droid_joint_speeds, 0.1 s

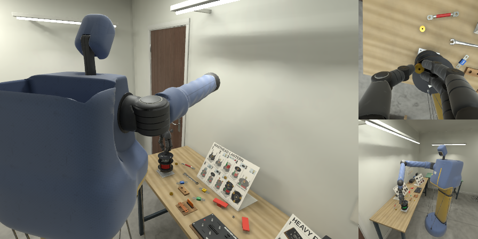R joints 99 21 -124 95 -58 5 -72, 784 -77 1028, 1 0 -100, -56 -83 -1, 13, tips 0 -19 176, 15 18 177, -15 16 178. Torso joints 937. Base. Camera -627 -501 1780, 92 21 -32, 23 -97 3

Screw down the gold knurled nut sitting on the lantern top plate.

[-0.19, 0.11, 0.32, -0.02, -0.27, -0.15, 1.78, 1.00, 0.000, 0.000, 0.000, 0.000, 0.000, 0.000, 0.000, 0.000, 0.000, 0.000, 0.000, 0.000, 0.00]
